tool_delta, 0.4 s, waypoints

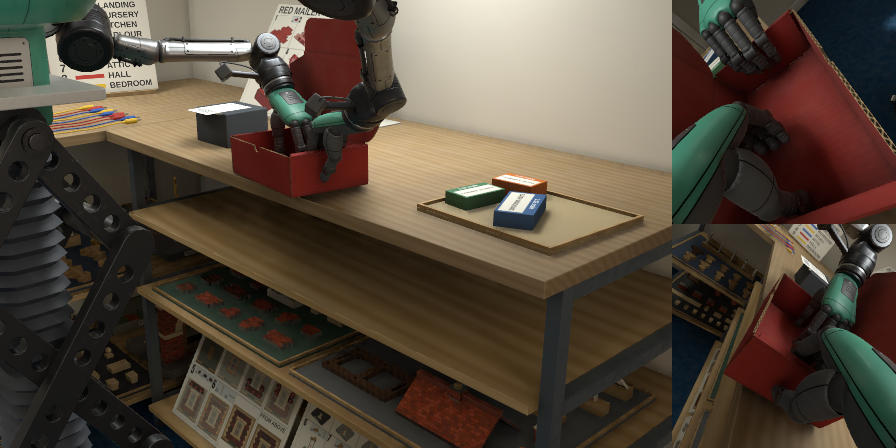R -24 344 1271, -13 97 22, -50 -25 83, 5, tips 16 43 122, 21 62 124, 4 63 124, -13 64 120, -27 68 109. L -85 366 1432, 2 100 -2, -59 3 81, 55, tips 15 -10 124, 21 -81 125, 4 -80 125, -13 -83 122, -27 -85 109. Base. Camera 1205, 0 32 95, 100 1 0

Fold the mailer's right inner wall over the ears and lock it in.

R499505495496500499495t504531483i499487496m500495498r500499500l500498500 L503503514497501500501t499498500i500498501m500498501r500500500 B500500500
